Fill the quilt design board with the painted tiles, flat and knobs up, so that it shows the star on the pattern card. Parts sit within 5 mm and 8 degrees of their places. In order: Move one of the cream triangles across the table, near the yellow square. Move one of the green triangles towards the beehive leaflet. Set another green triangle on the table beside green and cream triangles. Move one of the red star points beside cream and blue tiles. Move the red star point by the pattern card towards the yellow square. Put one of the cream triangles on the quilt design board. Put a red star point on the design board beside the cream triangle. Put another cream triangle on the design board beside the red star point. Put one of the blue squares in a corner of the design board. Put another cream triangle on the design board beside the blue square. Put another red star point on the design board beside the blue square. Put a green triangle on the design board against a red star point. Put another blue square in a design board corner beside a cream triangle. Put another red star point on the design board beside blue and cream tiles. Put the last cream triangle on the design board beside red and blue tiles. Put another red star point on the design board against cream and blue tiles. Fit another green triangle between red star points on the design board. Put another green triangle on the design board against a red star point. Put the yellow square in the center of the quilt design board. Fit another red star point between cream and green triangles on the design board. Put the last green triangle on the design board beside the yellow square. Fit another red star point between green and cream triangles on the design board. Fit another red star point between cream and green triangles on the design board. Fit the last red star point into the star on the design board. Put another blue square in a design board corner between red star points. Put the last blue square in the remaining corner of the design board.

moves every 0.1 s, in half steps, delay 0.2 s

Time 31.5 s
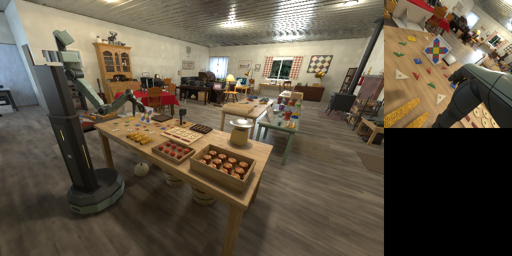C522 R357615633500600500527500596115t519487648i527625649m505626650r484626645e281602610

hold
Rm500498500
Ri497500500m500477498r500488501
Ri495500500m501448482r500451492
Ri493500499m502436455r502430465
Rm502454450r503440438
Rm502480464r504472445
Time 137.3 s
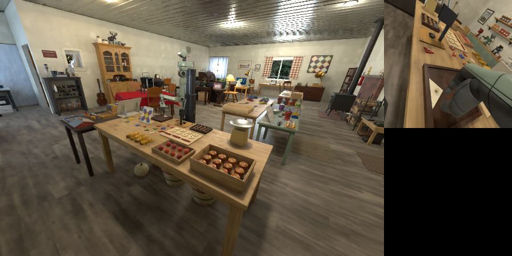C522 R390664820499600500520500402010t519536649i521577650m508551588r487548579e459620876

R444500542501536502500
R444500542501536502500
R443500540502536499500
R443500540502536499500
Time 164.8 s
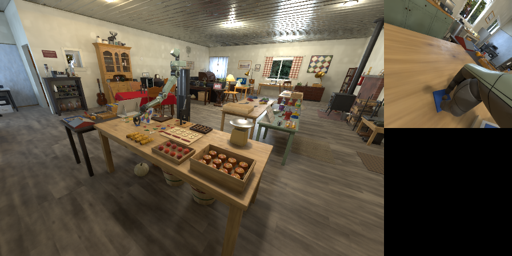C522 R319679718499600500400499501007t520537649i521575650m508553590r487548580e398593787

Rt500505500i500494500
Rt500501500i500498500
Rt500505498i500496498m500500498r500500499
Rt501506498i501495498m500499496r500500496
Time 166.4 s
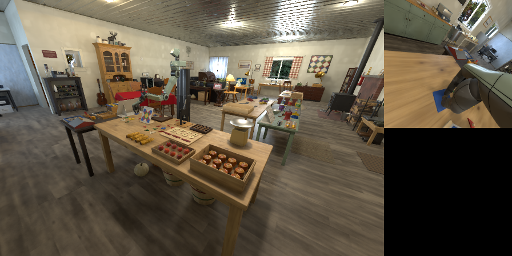C522 R321633722498600500400498497000t519543649i521569651m508553580r487549572e403600795

R537456580502480499500
R541466589502480499500
R545472596502480499500
R548478599503480497500
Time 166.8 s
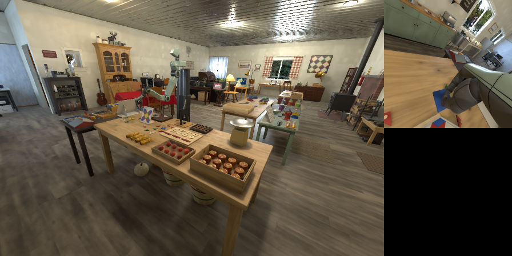C522 R329622738498600499401498484000t519543649i521569651m508553580r487549572e408608807

R552482597503480497500
R555488596502486499500
R559494594502492499500
R564506592501498497500
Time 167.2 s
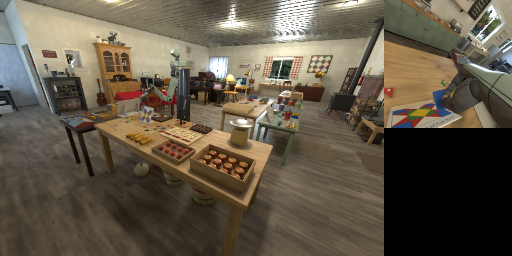C522 R340617759498600499405498470000t519543649i521569651m508553580r487549572e417615822

R563518588501506497500
R556530582503514497500
R546536576504518498500
R532532558502516499500
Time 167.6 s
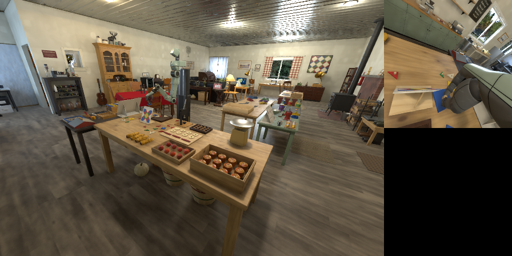C522 R353619778498600499404498471000t519543649i521569651m508553580r487549572e432619837

R521526539502510499500
R509516520502506499500
R502506505
hold
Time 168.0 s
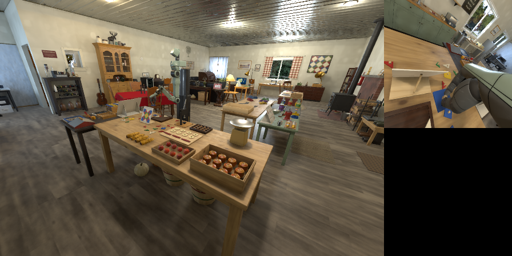C522 R360625790499600500402499480000t519543649i521569651m508553580r487549572e442620845

R500500500
hold
R500506500
R500516500e500516500
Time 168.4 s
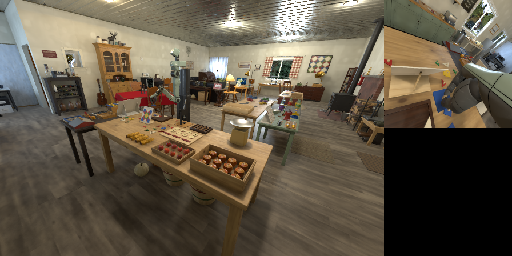C522 R360625790499600500402499481000t519543649i521569651m508553580r487549572e442620845

R500530500e499534498
R500540500e499542498
R500548500e503542503
R500550500e506542504
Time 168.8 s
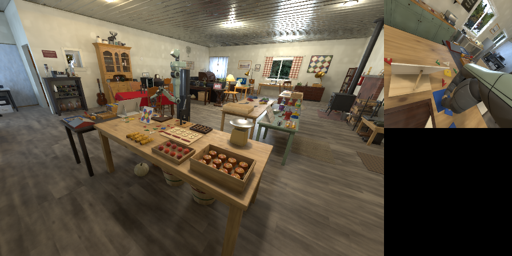C522 R360630790499600501402499481000t519543649i521569651m508553580r487549572e442625845

R500544500e503540501
R500540500e500540500
R500540500t502507498r500501499e500540500
R500542500e500540500
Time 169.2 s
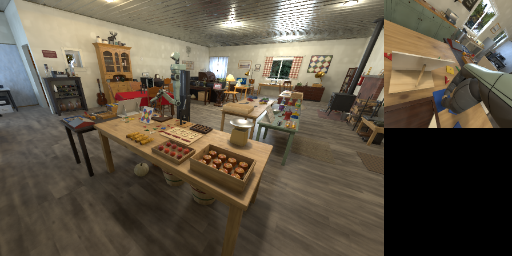C522 R360641790499600500402499481000t519543649i521569651m508553580r487549572e443634846

R500542500e500540500
R500540500e500540500
R500538500e500540500
R500536500e499540498
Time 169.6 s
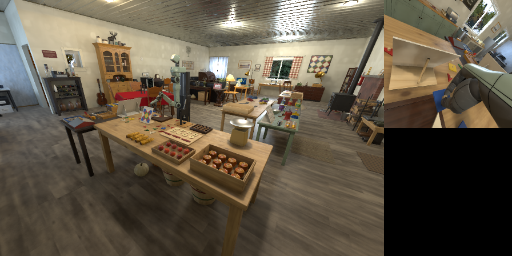C522 R360650790499600500402499481000t520543649i521569651m508553580r487550571e443643846

R500538500e499540498
R500540500e500540500
R500538500e500540500
R500534500e497540497
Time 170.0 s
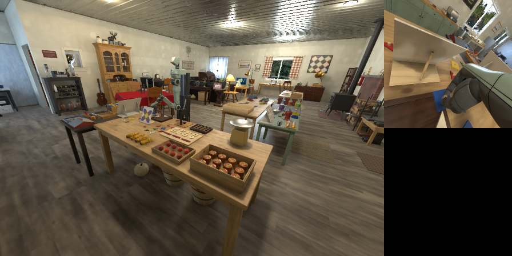C522 R360658790499600500402499481000t520543649i521569651m508553580r487550571e443652846

R500526500e492540492
R500514500e493526494
hold
hold
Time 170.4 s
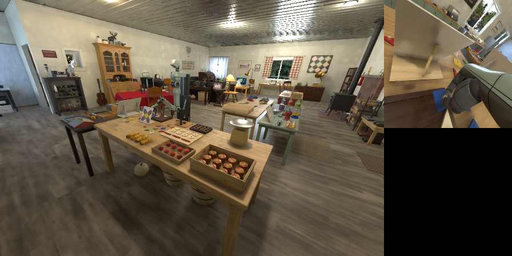C522 R360665790499600500402499481000t520543649i521569651m508553580r487550571e442660845

hold
hold
hold
R500504500
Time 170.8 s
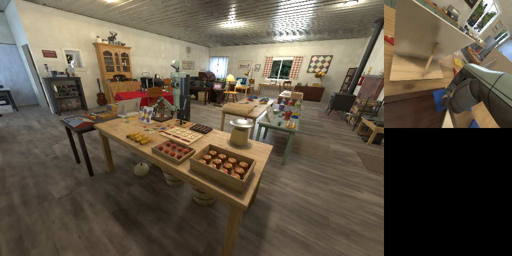C522 R360665790499600500402499481000t520543649i521569651m508553580r487550571e442660845

R500508500
R498514501
R498516501
R500510500
hold
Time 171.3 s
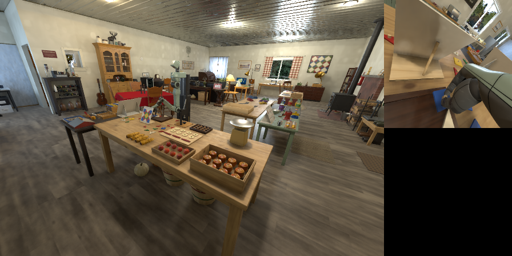C522 R360667790499600501402499481000t520543649i521569651m508553580r487550571e443660846

hold
R501514502
R501526502
R501524502
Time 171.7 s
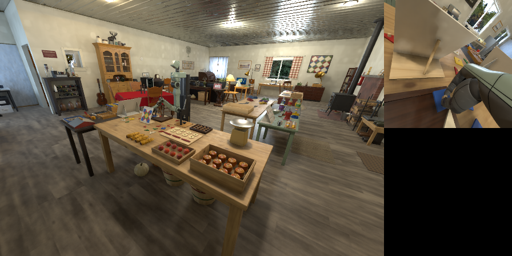C522 R360668790499600500402499481000t520543649i521569651m508553580r487550571e444660847

R500516500
R500512500
R500510500500502500500
R496506500500504500500
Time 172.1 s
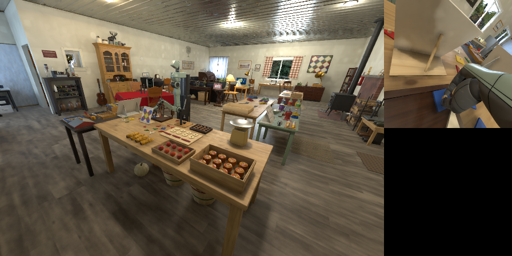C522 R360673790499600501402499481000t520543649i521569651m508553580r487550571e446659849

R492502501500506500500
R494502501
hold
R500502500
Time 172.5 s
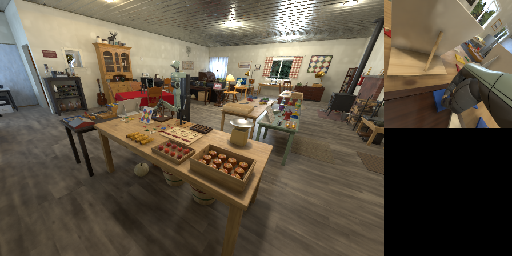C522 R359674790499600500401499484000t520543649i521569651m508553580r487550571e445659848

Rt500506499i501493498
hold
hold
R500500500t500503499i500496499
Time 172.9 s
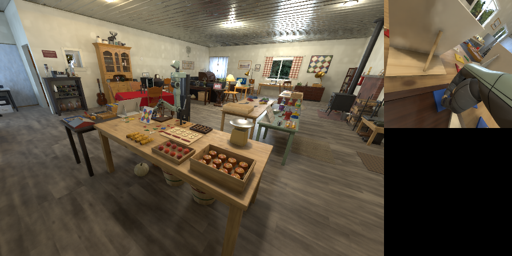C522 R359675790499600501401499484000t519542649i521569651m508553580r487550571e445659849

Rt500500499i500501500
Rt500499500
Ri500501500
R500498500t500499500i500501500
Ri500502500
Rt500495500i499505500m500500501
R500496500t500494500i499507500m500500503r500499504
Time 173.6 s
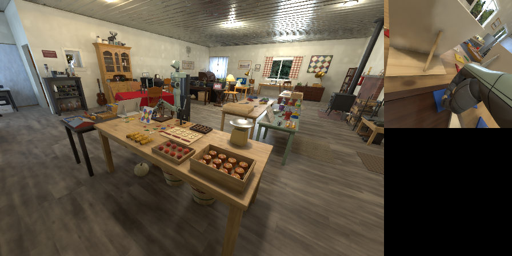C522 R359674790499600501401499484003t519540649i521571651m508553580r487550571e445659848

R498474501t500496500i499505500m500501504r500499506
R491454504500498500500m500501504r500499506
R464456513500488500500m500500503r500499504
R436468524500480500500m500500503r500499503
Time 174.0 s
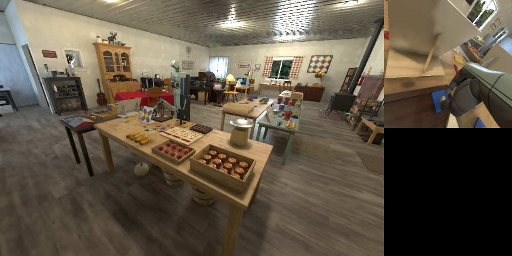C522 R358669791499600500401499484011t519536649i521577651m508554584r487549577e443660846

R417478525500476500500
R405486522500474500500m499500502
R400486511500478500500m499500502
R400480496501484502500
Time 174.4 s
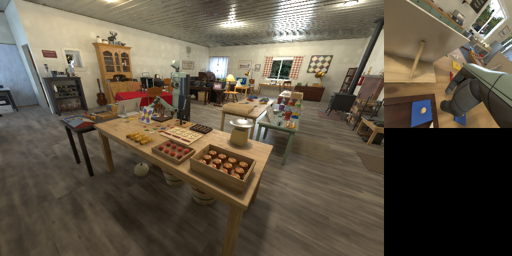C522 R341664796499600500406499466011t519535649i520577651m508554587r487548579e430659839

R404474481501490502500m500499502
R406472471501494502500
R408472464
R408474460
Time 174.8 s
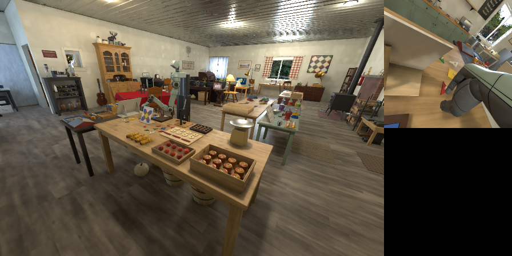C522 R320659793500600501409500458011t519535649i520577651m508553589r487548579e409655832

R407478458
R406482460
R406488460498502501500
R406492460499504503500
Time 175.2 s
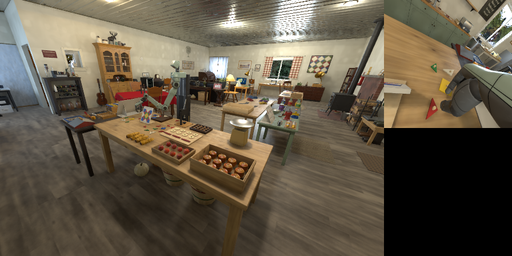C522 R299654785500600501410500457010t519535649i520577651m508553590r487548579e390646825

R405498459499506503500
R405502459499506503500
R411506461499506503500
R416510463498508505500
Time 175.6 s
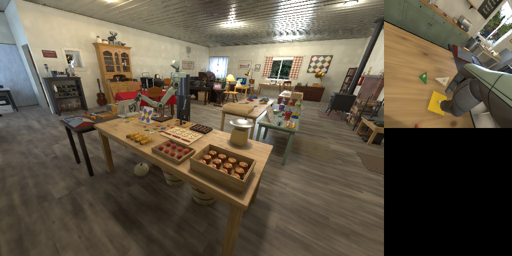C522 R278653777501600501408501460010t519535649i520577651m508553590r487548579e375634819

R422514467
R432518471499504503500
R440522474499506503500
R447532475
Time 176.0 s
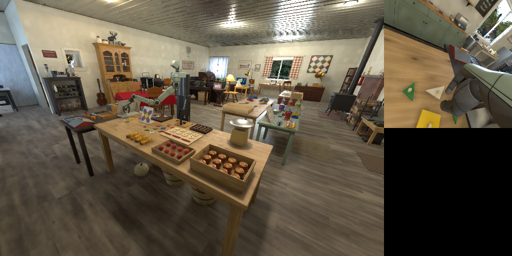C522 R260656770501600500407501463010t519535649i520577651m508553590r487548579e364621815

R458546479500504504500
R469556485
R485554491
R498542495
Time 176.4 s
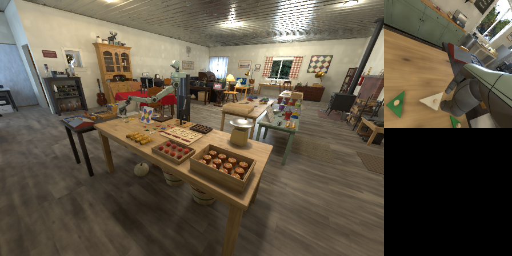C522 R250665766500600501406500466010t519535649i520577651m508553590r487548579e357611812

R503524497
hold
hold
hold
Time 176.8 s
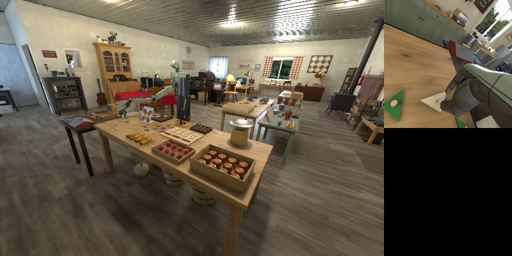C522 R250670766499600500406499466010t519535649i520577651m508553590r487548579e357611811

R501522497
R500542496
R500542496
R499530498
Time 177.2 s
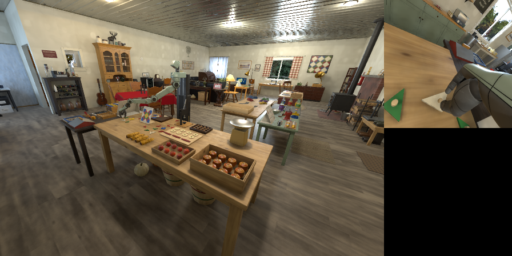C522 R250675766499600500406499466010t519535649i520577651m508553590r487548579e357610811

R500518500
hold
hold
R500496500i500500499
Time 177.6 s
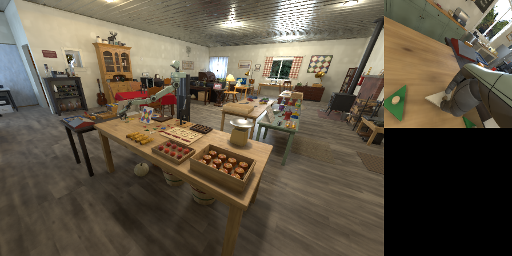C522 R250679765499600500406499466010t519535649i521577651m508553590r487548579e356608811

R500492500
hold
hold
hold
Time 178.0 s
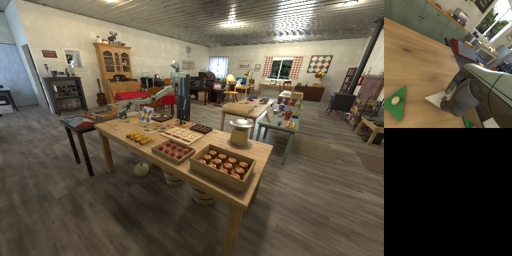C522 R250678765499600500406499466010t519535649i521576650m508553590r487548579e357609811

hold
Rt500505500i500499501
Rt500506500i500497501
Rt500506499i500496500
Rt500506500i501493500
Rt500505500i501494500
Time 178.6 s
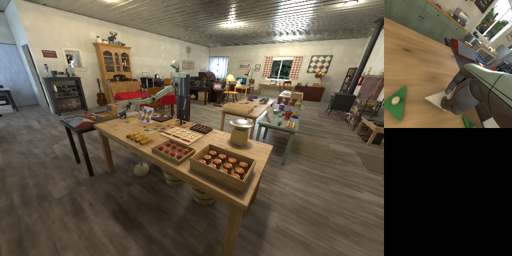C522 R249678765499600500406499466004t519541649i521574651m508553590r487548579e357609811

Rt500504500i501494500
Rt500502499i500497499
Rt501505498i501494498m500500497r500500498
R502486499m500500496r500500496
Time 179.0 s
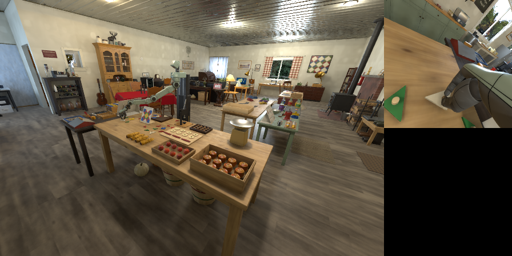C522 R249678765499600500406499466000t519544649i521570651m508553590r487548579e357609811

R502460499t501506498i501494498
R509450505500498500500m500500496r500500496
R522456516500494500500m500500496r500500497
R532468523499492498500t499497501i499503501m500500504r500500505
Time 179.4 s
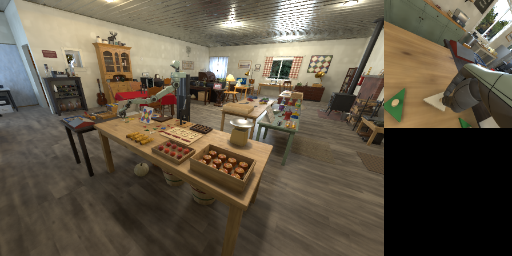C522 R250671766498600500406498466000t520548647i522564649m508553585r487548575e358612811

R522482515t500500501i500499501
Rt500501501i500499501
Rt500503501i500496501m500500502
R500500500t500499500i500499500
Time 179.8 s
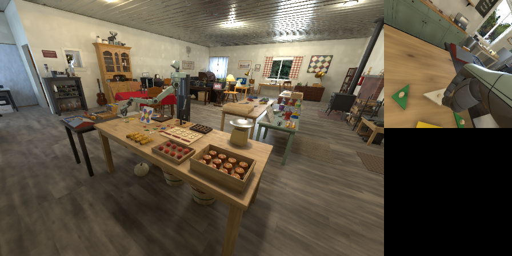C522 R255667769499600500407499462000t520547648i522565650m508553589r487548580e362619814

Rt500505498i501494498m500500498r500500498
Rt500506498i501493498m500500496r500500496
Ri501495499
Rt501504499m500500496r500500496
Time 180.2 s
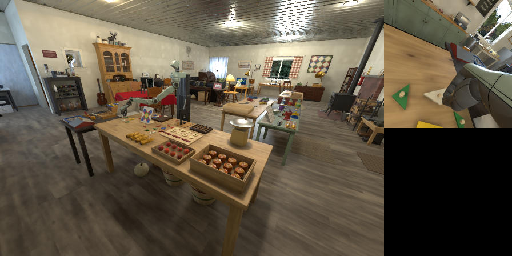C522 R255667769499600500407499462000t519548648i522563650m508553587r487548578e362618814

Rm500500497
Rm500500497r500501498
Rt500504499i500497499r500501498
hold
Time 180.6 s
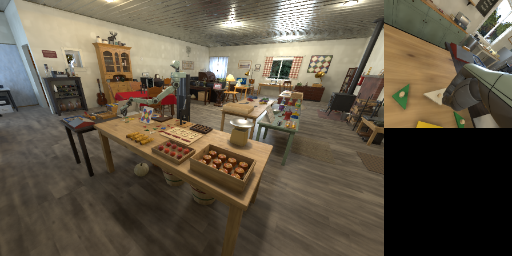C522 R255667769499600500407499462000t520548649i523563650m508553583r487549574e362618814

R499498498t500503499
R491490495500502500500t500499499i500502500m500500502r500500502
R483488490500504500500t500492500i499512501m500500505r500499505
R476506486500506500500t500488500i498516501m500500507r500499506
R476524484500506500500i499511499r500499505
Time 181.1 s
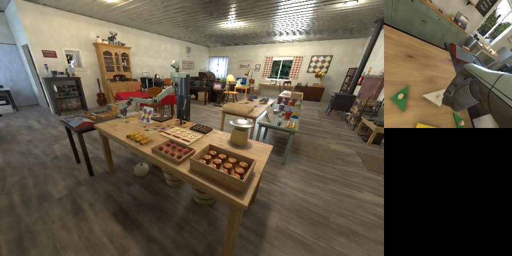C522 R253665767499600500407499464000t519546648i522566651m508552584r487549575e360615813

R485530491i499505499
R495526498
R501516502
hold
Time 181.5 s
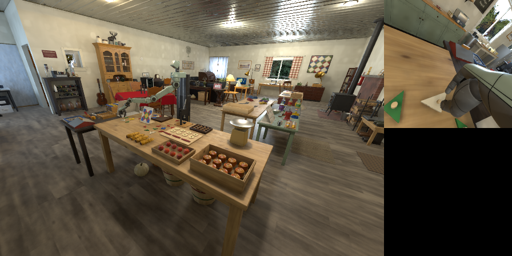C522 R249671765500600500406500466010t519536649i521577650m508553590r487548580e357609811

hold
hold
R499518498
R499536498
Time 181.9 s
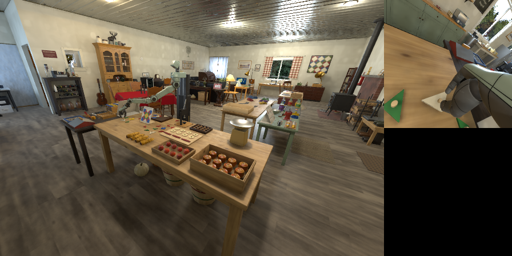C522 R249671766499600500406499466010t519535649i521577650m508553590r487548580e357610811

R500538500
R500528500
R500514500
hold
